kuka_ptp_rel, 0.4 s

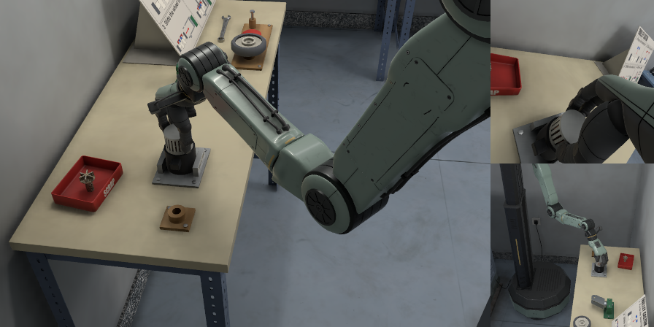R joints 44 17 88 -6 -68 10, 523 -434 927, 0 0 -100, 59 -81 0, 50, tips 19 20 149, 31 89 150, 7 88 149, -13 52 68. Torso joints 766. Camera 253 468 1657, 10 -74 -66, -99 -11 -3

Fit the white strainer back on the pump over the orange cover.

GRIP(52.3)
SET_thumb({thumb_x -2.5, thumb_y -27.1, thumb_z 6.5})
SET_index({index_x 1.9, index_y 14.1, index_z 2.6})
SET_middle({middle_x 0.4, middle_y 14.9, middle_z 4.3})
